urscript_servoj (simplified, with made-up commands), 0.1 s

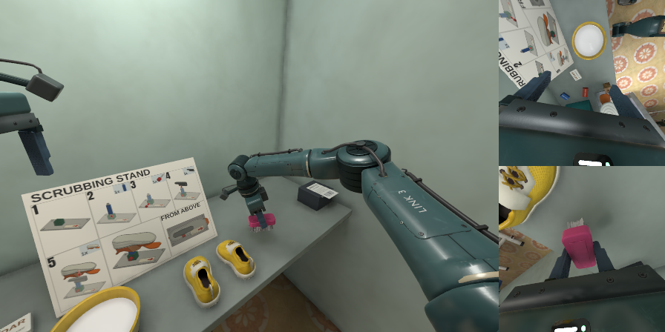R joints 103 29 -117 72 96 -90 -38, 552 -266 87, -7 -31 -95, 97 -22 0, 41. L joints 141 32 -115 84 -53 102 118, 450 194 371, 4 7 -100, -96 29 -1, 110. Torso joints 330. Base. Head -23 23. Camera 115 -36 494, 85 -36 -39, -39 -92 0
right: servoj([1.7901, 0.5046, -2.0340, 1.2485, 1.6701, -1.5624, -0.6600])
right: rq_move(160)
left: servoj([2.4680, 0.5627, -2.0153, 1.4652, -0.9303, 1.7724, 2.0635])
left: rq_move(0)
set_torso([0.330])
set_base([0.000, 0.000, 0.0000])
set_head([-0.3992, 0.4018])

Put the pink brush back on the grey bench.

right: servoj([1.7272, 0.4955, -2.0419, 1.2250, 1.6246, -1.5097, -0.6957])
right: rq_move(195)
set_base([0.000, 0.000, -0.0001])
